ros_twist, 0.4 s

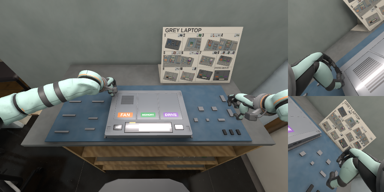R 402 -348 115, 0 0 -100, 100 1 0, 21, tips 13 16 91, 14 62 91, 5 37 62. L 554 146 62, 7 -18 -98, -100 1 -7, 11, tips 15 -22 91, 15 -54 92, 5 -37 54. Base. Head 0 43. Camera 140 -1 525, 64 0 -77, 0 -100 0

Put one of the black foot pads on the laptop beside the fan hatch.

right_twist: {linear: {x: 0.000, y: 0.000, z: 0.000}, angular: {x: 0.00, y: 0.00, z: 0.00}}
right_gripper: {position: 0.021}
right_thumb: {thumb_x: 0.000, thumb_y: 0.000, thumb_z: 0.000}
right_index: {index_x: 0.000, index_y: 0.000, index_z: 0.000}
right_middle: {middle_x: 0.000, middle_y: 0.000, middle_z: 0.000}
left_twist: {linear: {x: -0.004, y: 0.005, z: -0.025}, angular: {x: -0.01, y: 0.00, z: 0.06}}
left_gripper: {position: 0.000}
left_thumb: {thumb_x: 0.000, thumb_y: 0.000, thumb_z: 0.000}
left_index: {index_x: 0.000, index_y: 0.000, index_z: 0.000}
left_middle: {middle_x: 0.000, middle_y: 0.000, middle_z: 0.000}
cmd_vel: {linear: {x: 0.000, y: 0.000}, angular: {z: 0.000}}
head: {pan: 0.00, tilt: 0.00}
